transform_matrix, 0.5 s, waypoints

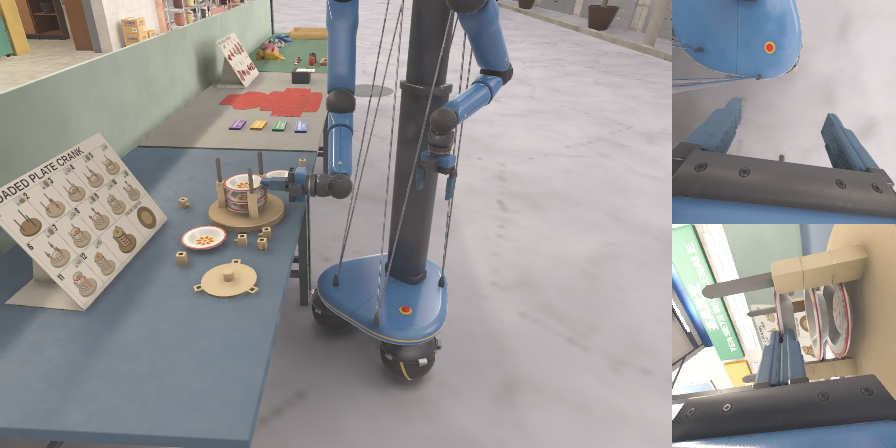R 509 -126 107, 63 -78 0, 0 0 -100, 3. L 115 216 62, 0 0 -100, 0 100 0, 94. Base. Camera 1274 859 681, -64 -58 -50, -68 73 1
right matrix: -0.778 0.003 0.628 0.509 -0.628 -0.004 -0.778 -0.126 0.000 -1.000 0.005 0.107; gripper: 0.003
left matrix: -1.000 0.000 0.000 0.115 0.000 1.000 0.000 0.216 0.000 0.000 -1.000 0.062; gripper: 0.094
base: 0.000 0.000 0.000

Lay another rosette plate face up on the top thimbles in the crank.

right matrix: -0.778 0.003 0.628 0.509 -0.628 -0.005 -0.778 -0.126 0.001 -1.000 0.005 0.097; gripper: 0.000
